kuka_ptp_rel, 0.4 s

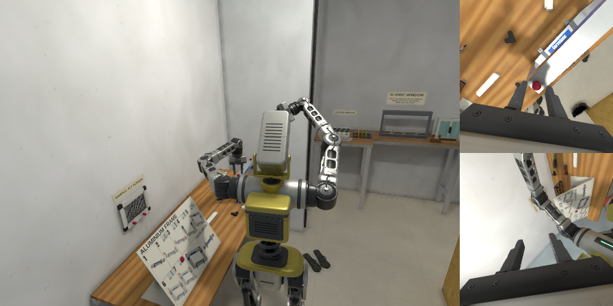R joints 117 8 -79 42 -13 92 60, 423 65 633, -47 81 -34, -28 -51 -82, 50. L joints 88 41 -81 68 -95 96 51, 555 297 239, 1 1 -100, 42 -91 0, 37. Torso joints 470. Base. Camera -998 -153 1061, 88 28 -39, 28 -96 -6

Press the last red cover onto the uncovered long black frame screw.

R: PTP_REL {A1 0.00, A2 -0.14, A3 -0.01, A4 -0.22, A5 -0.01, A6 0.09, A7 -0.02}
L: PTP_REL {A1 5.70, A2 -1.39, A3 1.58, A4 -2.48, A5 1.58, A6 6.47, A7 -0.87}
L: GRIP(110.0)
